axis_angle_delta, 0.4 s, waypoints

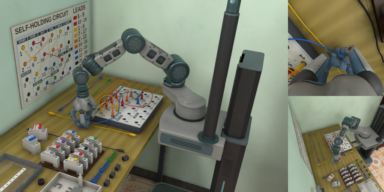R 533 151 -17, -9 -2 -100, 96 25 -9, 0, tips 0 28 121, 10 0 156, 0 42 158, -10 0 156. Base. Camera -162 1314 870, 29 -83 -47, -93 -36 6

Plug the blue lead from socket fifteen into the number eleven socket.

position: -0.2 -0.1 0.7; rotation: -0.36 0.93 0.03 0.5; thumb: 0.0 0.0 0.0; index: -1.4 0.0 -0.8; middle: 0.0 -1.0 -0.3; ring: 1.5 0.0 -0.9
base: 0.0 0.0 0.0
